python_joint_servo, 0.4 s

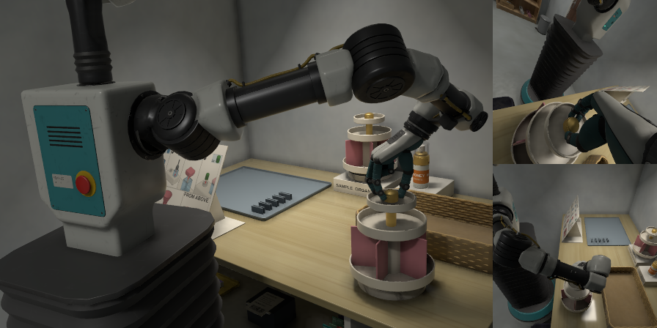R joints -35 113 72 -31 89 40, 345 -469 1024, 0 0 -100, -41 91 0, 23, tips 15 27 125, 24 65 126, 6 65 125, -10 42 59, -22 41 53. Torso joints 351. Base. Camera -636 -663 1399, 84 47 -28, 46 -88 -9
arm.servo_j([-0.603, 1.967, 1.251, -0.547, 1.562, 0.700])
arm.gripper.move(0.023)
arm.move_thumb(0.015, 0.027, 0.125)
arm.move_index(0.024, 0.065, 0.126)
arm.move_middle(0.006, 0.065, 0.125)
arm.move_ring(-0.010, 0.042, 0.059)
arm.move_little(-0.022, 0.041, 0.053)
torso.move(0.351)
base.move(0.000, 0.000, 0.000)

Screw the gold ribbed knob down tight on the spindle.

arm.servo_j([-0.628, 1.998, 1.245, -0.547, 1.582, 0.629])
arm.gripper.move(0.009)
arm.move_thumb(0.015, 0.029, 0.125)
arm.move_index(0.024, 0.064, 0.126)
arm.move_middle(0.006, 0.064, 0.125)
arm.move_ring(-0.010, 0.042, 0.058)
arm.move_little(-0.021, 0.041, 0.053)
